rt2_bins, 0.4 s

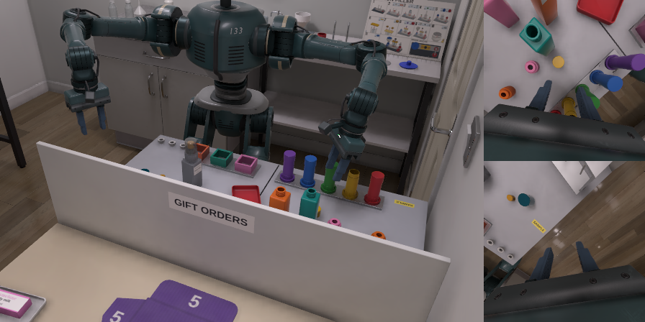R 541 -258 171, 0 0 -100, 78 -63 0, 45. L 515 436 130, 7 -19 -98, -92 -38 0, 48. Base. Camera 1509 394 795, -81 -18 -56, -23 97 3

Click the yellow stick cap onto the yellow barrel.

0 128 128 128 128 128 128 151 153 106 94 129 127 210 143 128 128 128
